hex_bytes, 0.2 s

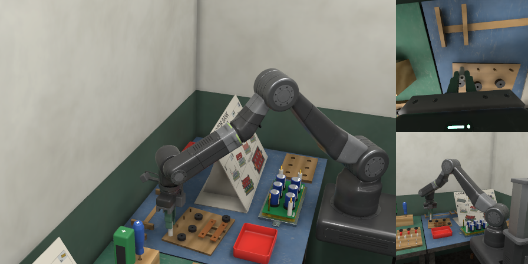R -72 931 1278, 0 100 0, 33 0 94, 14. Base. Camera 1766, 1 43 90, 100 -2 0

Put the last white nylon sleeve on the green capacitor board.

7C082F6F4800800800FEC800800800
